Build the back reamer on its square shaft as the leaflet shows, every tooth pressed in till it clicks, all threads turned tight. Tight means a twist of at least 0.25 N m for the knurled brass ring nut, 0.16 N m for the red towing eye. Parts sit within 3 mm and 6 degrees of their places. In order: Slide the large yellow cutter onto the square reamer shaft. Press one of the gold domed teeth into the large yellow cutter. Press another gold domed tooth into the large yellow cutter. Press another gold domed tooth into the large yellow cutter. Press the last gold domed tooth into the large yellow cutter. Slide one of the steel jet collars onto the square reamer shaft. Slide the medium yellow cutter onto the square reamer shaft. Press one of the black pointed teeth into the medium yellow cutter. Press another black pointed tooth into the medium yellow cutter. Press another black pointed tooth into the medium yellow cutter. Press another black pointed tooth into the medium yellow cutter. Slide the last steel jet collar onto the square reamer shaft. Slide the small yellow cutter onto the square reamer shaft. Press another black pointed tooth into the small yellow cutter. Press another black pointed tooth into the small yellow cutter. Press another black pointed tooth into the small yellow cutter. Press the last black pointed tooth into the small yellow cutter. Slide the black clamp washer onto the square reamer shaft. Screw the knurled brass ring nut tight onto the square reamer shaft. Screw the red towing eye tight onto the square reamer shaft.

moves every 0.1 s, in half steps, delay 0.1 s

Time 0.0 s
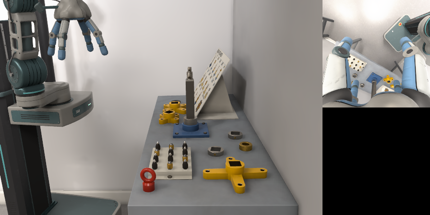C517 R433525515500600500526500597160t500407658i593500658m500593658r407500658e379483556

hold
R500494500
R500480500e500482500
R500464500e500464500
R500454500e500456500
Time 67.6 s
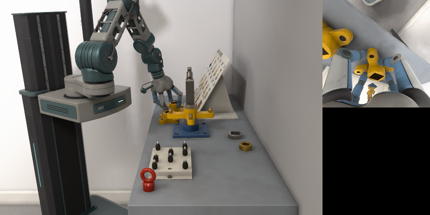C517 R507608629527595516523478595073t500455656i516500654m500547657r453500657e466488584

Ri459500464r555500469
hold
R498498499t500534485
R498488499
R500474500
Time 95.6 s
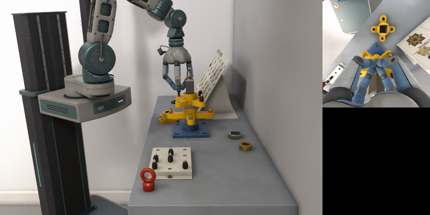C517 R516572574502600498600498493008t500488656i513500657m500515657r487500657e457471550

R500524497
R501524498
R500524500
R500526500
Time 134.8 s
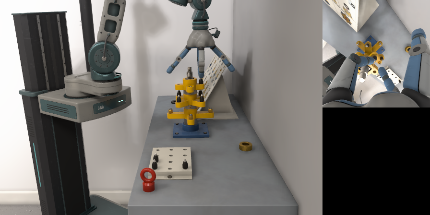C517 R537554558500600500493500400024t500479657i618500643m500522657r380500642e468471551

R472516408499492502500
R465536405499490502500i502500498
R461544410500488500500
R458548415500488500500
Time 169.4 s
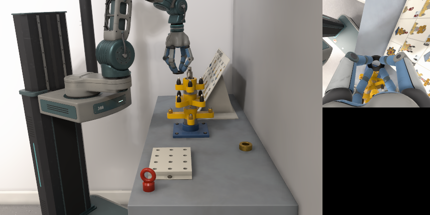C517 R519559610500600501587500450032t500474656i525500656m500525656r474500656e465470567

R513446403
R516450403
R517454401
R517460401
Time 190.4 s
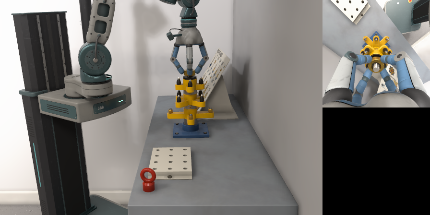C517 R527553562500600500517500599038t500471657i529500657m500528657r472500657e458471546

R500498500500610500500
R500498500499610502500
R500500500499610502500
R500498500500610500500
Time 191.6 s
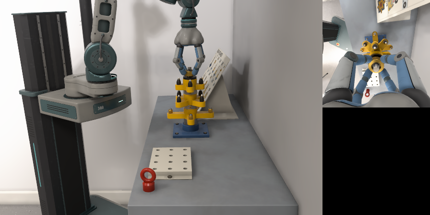C517 R527553562500600500549500413038t500471657i528500657m500528657r472500657e458470548

R499498502500610500500
R500498500500610500500
R500498500500610500500
R500498500500610500500e500500500
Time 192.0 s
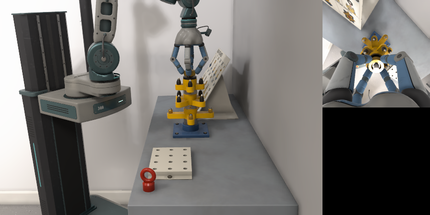C517 R527553562500600500470500404038t500471657i528500657m500528657r472500657e458470550

R500498500500610500500t500515494m499476488
R500498500500604500500t500511496i483500493m499481492r518500493
R502498501500580500500t500504499i494500498m500494498r506500498
R500498500498550499500t500499500i501500500m500501500r499500500
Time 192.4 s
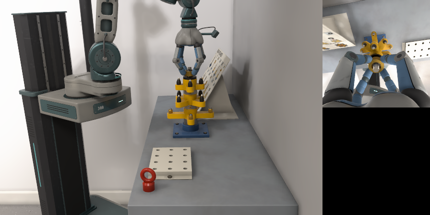C517 R527553562499600500412499452038t500471657i529500657m500528657r471500657e458470550

R500500500498524499500t500497500i503500500m500503500r497500500
R500500500500508500500t500495500i505500500m500505500r495500500
Rt500494500i506500500m500507500r494500500
R500500500t500496500
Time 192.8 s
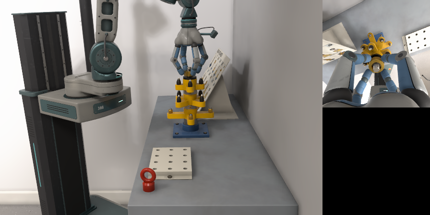C517 R527553562500600500405500467046t500467657i533500657m500532658r467500657e458469551

R500500500500492500500m500503500
R500500500500456500500i501500500
R500500500500416500500
R500500500500398500500
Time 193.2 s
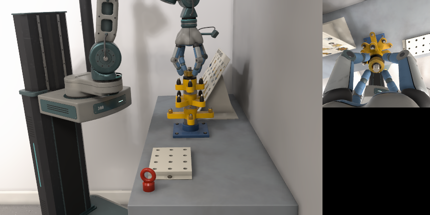C517 R527553562500600500415500447054t500464657i536500657m500537658r464500657e458469551

R499500502500394500500
R498500499502394501500
R498500499502394501500
R500500500500392500500
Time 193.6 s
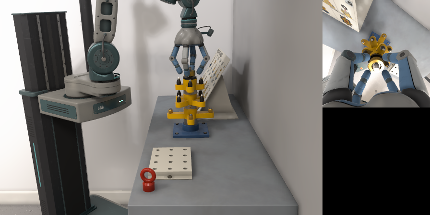C517 R526553562499600500477500403054t500464657i536500657m500537658r464500657e458470550

R500500500500392500500
R500498500500394500500
R500500500500394500500
R500500500500394500500
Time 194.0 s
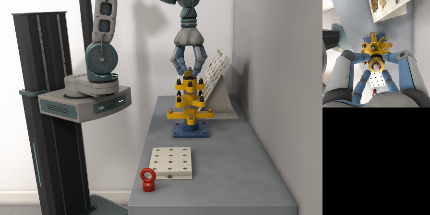C517 R526553562500600500554500416054t500464657i536500657m500537658r464500657e458470549

R500500500502394501500
R500500500502394501500
R500500500500394500500
R500500500500394500500
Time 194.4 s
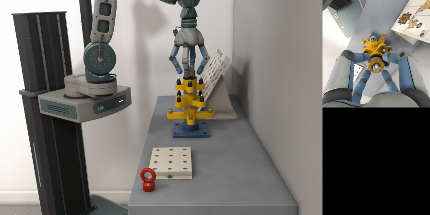C517 R526553562500600500598500479054t500464657i536500657m500537658r464500657e458470548

R500500500500394500500
R500500500500394500500
R500498500500394500500
R500498500500394500500
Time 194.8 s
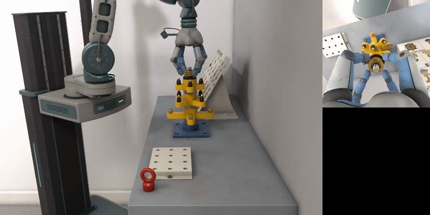C517 R526553562500600500584500555054t500464657i536500657m500537658r464500657e458471547

R500500500500394500500
R500500500500394500500
R500500500500394500500
R500500500500392500500
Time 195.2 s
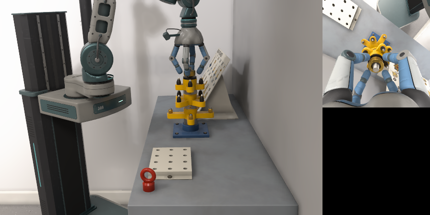C517 R527553562500600500520500598054t500464657i536500657m500537658r464500657e458471547

R500500500500392500500
R500500500501394498500
R500500500501394498500
R500500500500394500500
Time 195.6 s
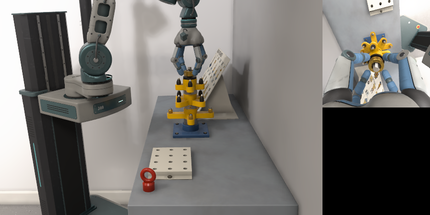C517 R527553562500600500444500583054t500464657i536500657m500537658r464500657e458471546

R499500502500398500500t500504501i496500500m500494500r505500500
R500500500500414500500
R498500499500436500500t500504500i496500500m500494499r505500500
R500500500500466500500t500506500i496500500m500494500r505500500
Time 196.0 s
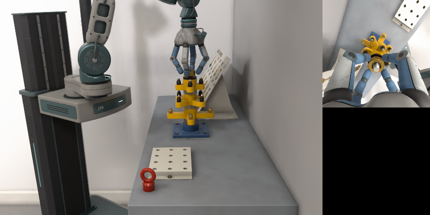C517 R527553562500600500404500528046t500467658i533500657m500532658r467500657e458471546

Rt500506500i496500500m500494500r505500500
Rt500501500i496500500m500498500r505500500
Rt500502499i499500500m500498499r501500500
R500500500500508500500t500508496i490500496m500488495r509500496
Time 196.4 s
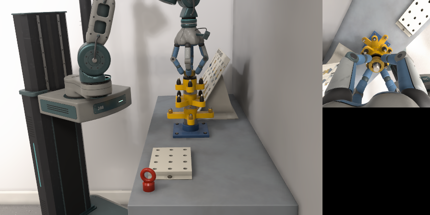C517 R527553563500600500402500519041t500470658i531500658m500530658r471500658e458472546

R500500500500544500500t500515494i481500492m500479491r518500492e498504496
R500500500500582500500t500518492i475500488m500474487r524500488
R500498500500602500500i476500489
R500500500500606500500i477500489m500475488
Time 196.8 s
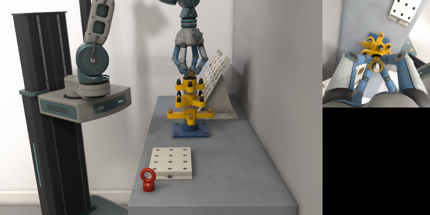C517 R527554562500600501417500556038t500472657i529500657m500528657r472500657e458472546

R500498500500608500500
R499498502500608500500
R499498502500606500500
R499498502500606500500
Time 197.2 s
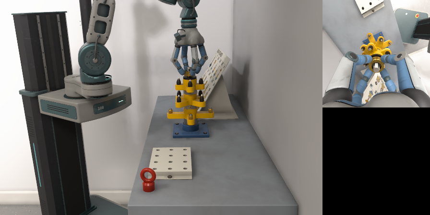C517 R527554562500600500482500598037t500472657i529500657m500528657r473500657e458471546

R499498502500606500500
R499498502500606500500
R499498502500606500500
R499498502502606501500e502502497
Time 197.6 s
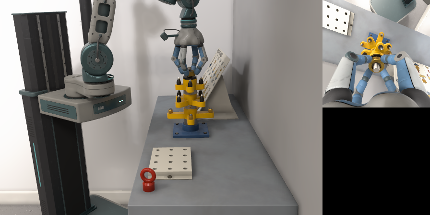C517 R527554562501600500558500582037t500472657i529500657m500528657r472500657e458471547

R498498503502606501500
R499498504500606500500
R499498504499606502500
R499498504502606501500
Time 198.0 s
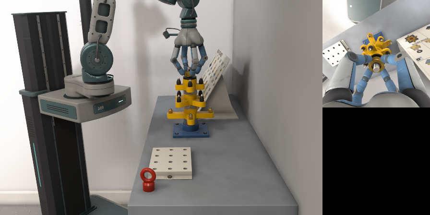C517 R527554562500600500599500516037t500472657i529500657m500528657r472500657e458471547

R499498504502606501500
R499498504500606500500
R500498503500606500500
R500498503500606500500
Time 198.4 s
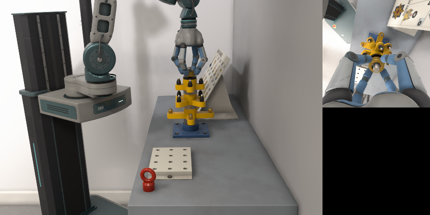C517 R526554562500600500581500441037t500472657i529500657m500528657r472500657e458470548

R502498504500606500500
R502498504500606500500e500500500
R500498503501606498500
R502498501501606498500
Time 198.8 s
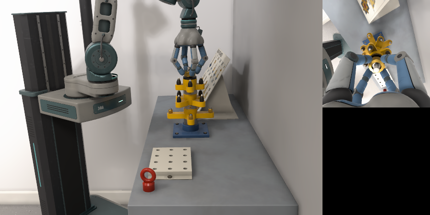C517 R526554562500600500515500401037t500472657i529500657m500528657r472500657e458470549

R502498501500608500500
R502498501500608500500
R502498501501606498500
R502498501501602498500t500512495i482500492m500481491r518500492
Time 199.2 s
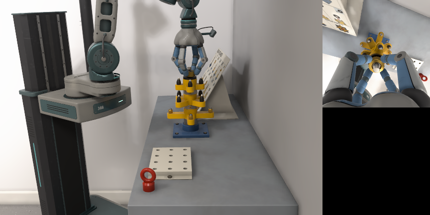C517 R526554562500600500440500420037t500472657i529500657m500528657r473500657e458470550

R502498501500578500500t500504499i494500498m500493498r506500498
R502498501500550500500t500499500i501500500m500501500r499500500
R500498500500524500500t500497500i503500500m500503500r497500500
Rt500495500i505500500m500505500r495500500
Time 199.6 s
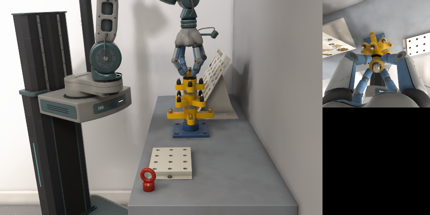C517 R527554563500600500409500459041t500470657i531500657m500530658r471500657e458469551

R500500500t500493500i506500500m500507500r493500500
R500500500500500500500t500495500i504500500m500505500
hold
R500500500500492500500
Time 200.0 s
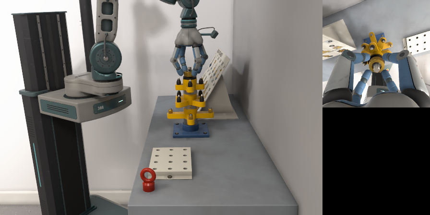C517 R527554563500600500408500460054t500464657i536500657m500536658r464500657e458469551

R500500500500456500500
R500500500500418500500
R498500499500398500500
R498500499500394500500
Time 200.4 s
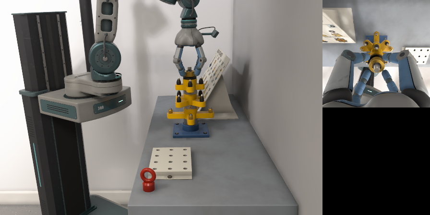C517 R527554563500600500432500427054t500463657i537500657m500537658r464500657e458470551

R500500500500394500500
R500500500500394500500
R500500500500394500500e499504487
R501500498501396498500
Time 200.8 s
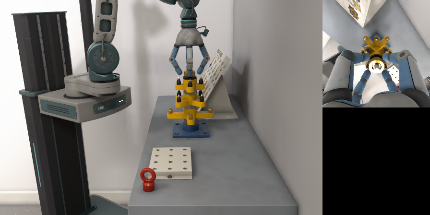C517 R527554563500600500504500400054t500463657i537500657m500537658r464500657e458470550

R498500499500396500500
R500500500500394500500
R500500500500394500500
R500500500500394500500
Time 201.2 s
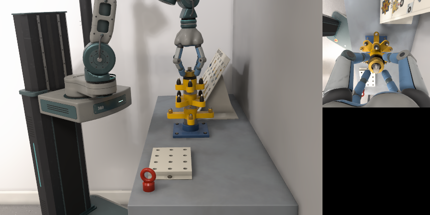C517 R527554563500600500574500432054t500463657i537500657m500537658r464500657e458470548

R500500500500394500500
R500500500500394500500
R500498500500394500500
R500498500500394500500
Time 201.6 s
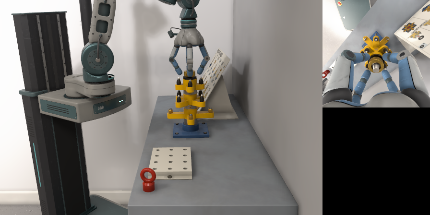C517 R527554562500600500600500505054t500463657i537500657m500537658r464500657e458471547

R500500500500394500500
R500502500500396500500
R500500500498396499500
R500500500498394499500
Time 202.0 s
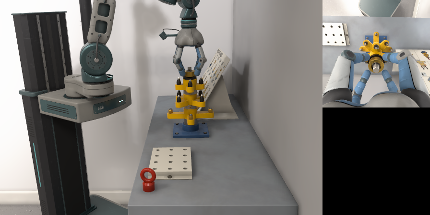C517 R527554562500600501568500574054t500463657i537500657m500537658r464500657e458471547

R500500500500394500500
R500500500500394500500
R500498500500394500500
R499498502500394500500
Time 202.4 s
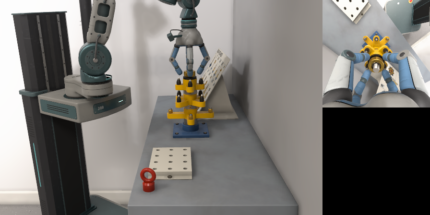C517 R527554562500600500495500600054t500463657i537500657m500537658r464500657e458471546

R500500500500394500500
R500502500498398499500t500504500i496500500m500494500r505500500
R500500500498416499500
R500500500500438500500t500504500i496500500m500494500
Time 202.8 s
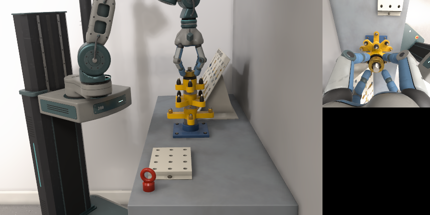C517 R527554563500600500427500569050t500465657i535500657m500534658r465500657e459472546

R500500500500466500500t500504500i496500500m500494500r505500500
Rt500504500i496500500m500494500r505500500
Rt500504500i496500500m500499499r505500500
Rt500501500i499500500m500498499r501500500
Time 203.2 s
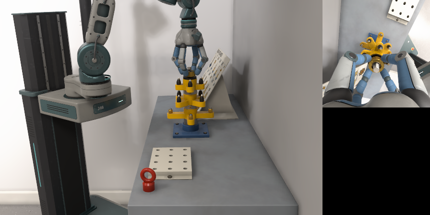C517 R527554563500600500414500552041t500469658i531500657m500529658r471500658e459472546

R500500500500508500500t500506497i491500496m500488495r509500496
R500500500500544500500t500512495i482500492m500479491r518500492
R500500500500584500500t500516493i475500488m500473487r524500488
R500498500500604500500
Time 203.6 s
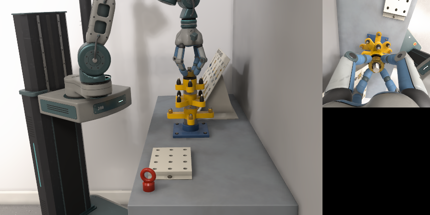C517 R527554563500600500428500569038t500471657i530500657m500528657r472500657e459472546

R498498499500608500500i477500490m500475488
R498498499500608500500e498502496
R498498499500606500500
R498498499500606500500
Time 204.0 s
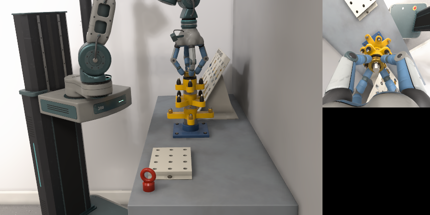C517 R527554562500600500499500600038t500471657i529500657m500528657r472500657e458471546

R499498502500608500500
R497498500500608500500
R497498500500608500500
R499498502502608501500
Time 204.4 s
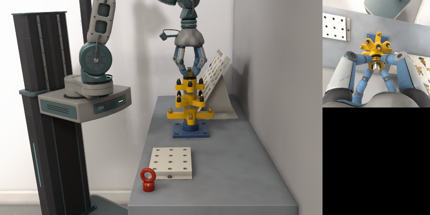C517 R527554562500600500571500570038t500471657i529500657m500528657r472500657e458471547

R499498502502608501500
R498498503500606500500
R498498503500606500500
R498498503500608500500
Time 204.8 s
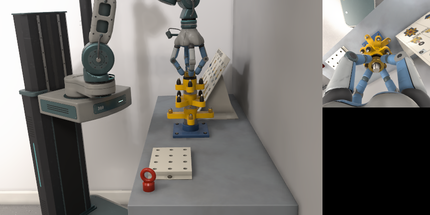C517 R527554562500600500600500498038t500471657i529500657m500528657r472500657e458471547

R499498504500608500500
R499498504500606500500e501502498
R499498504502606501500
R499498504502606501500
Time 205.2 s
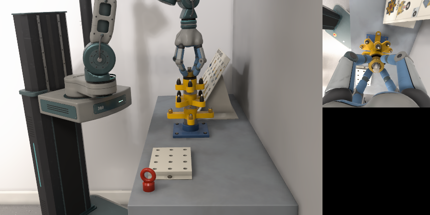C517 R526554562500600500568500427038t500471657i529500657m500528657r472500657e458470548

R501498506500608500500
R502498504500608500500
R502498504500606500500
R502498504500606500500
